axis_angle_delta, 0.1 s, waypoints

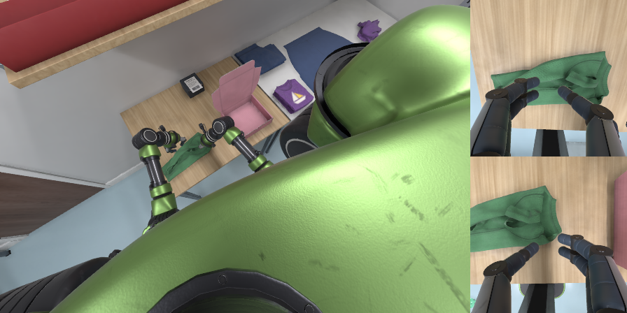R 446 -101 905, 32 2 -95, 7 -100 0, 29, tips 0 -24 145, 12 22 146, -12 22 147. L 515 50 917, 12 1 -99, -3 -100 -1, 28, tips 0 23 145, 12 -22 147, -12 -23 147. Base. Camera 76 -29 1709, 26 -18 -95, -56 -83 0

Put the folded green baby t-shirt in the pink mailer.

right position: 0.1 -0.2 -1.4; rotation: -0.14 0.78 0.61 3.6; gripper: 2.9; thumb: 0.0 0.1 0.0; index: 0.0 0.0 0.0; middle: 0.0 -0.1 0.0
left position: 1.9 -4.4 -0.8; rotation: -0.12 0.58 0.81 3.2; gripper: 2.8; thumb: 0.0 -0.1 0.0; index: 0.0 0.0 0.0; middle: 0.0 0.0 0.0
base: 0.0 0.0 0.0
